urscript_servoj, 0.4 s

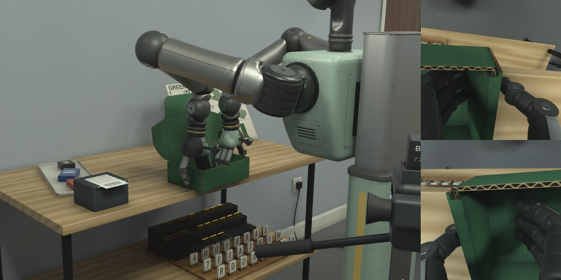R joints 108 9 -120 100 -68 12 85, 489 -57 785, 2 -12 -99, -6 99 -12, 54, tips 0 -33 145, 23 37 147, 0 39 147, -23 39 147. L joints 109 28 -120 114 -71 6 87, 458 166 791, 0 12 -99, -6 99 12, 36, tips 0 17 145, 23 -36 147, 0 -36 147, -23 -36 147. Torso joints 611. Base. Camera -769 1263 1302, 70 -68 -22, -69 -72 1
servoj([1.8873, 0.1549, -2.0948, 1.7479, -1.1783, 0.2104, 1.4841]) # right
rq_move(145) # right
set_thumb([0.000, -0.033, 0.145]) # right
set_index([0.023, 0.037, 0.147]) # right
set_middle([0.000, 0.039, 0.147]) # right
set_ring([-0.023, 0.039, 0.147]) # right
servoj([1.9005, 0.4844, -2.0922, 1.9951, -1.2477, 0.1115, 1.5101]) # left
rq_move(183) # left
set_thumb([0.000, 0.017, 0.145]) # left
set_index([0.023, -0.036, 0.147]) # left
set_middle([0.000, -0.036, 0.147]) # left
set_ring([-0.023, -0.036, 0.147]) # left
set_torso([0.611])
set_base([0.000, 0.000, 0.0000])

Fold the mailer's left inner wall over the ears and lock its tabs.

servoj([1.8661, 0.1176, -2.1200, 1.7162, -1.1932, 0.2028, 1.4920]) # right
rq_move(130) # right
set_thumb([0.000, -0.034, 0.145]) # right
set_index([0.023, 0.039, 0.148]) # right
set_middle([0.000, 0.046, 0.148]) # right
set_ring([-0.023, 0.039, 0.148]) # right
servoj([1.8917, 0.5928, -2.0807, 2.0254, -1.1824, 0.0990, 1.4470]) # left
rq_move(199) # left
set_thumb([0.000, 0.010, 0.145]) # left
set_index([0.023, -0.035, 0.147]) # left
set_middle([0.000, -0.035, 0.147]) # left
set_ring([-0.023, -0.035, 0.147]) # left
set_torso([0.610])
set_base([0.000, 0.000, 0.0002])
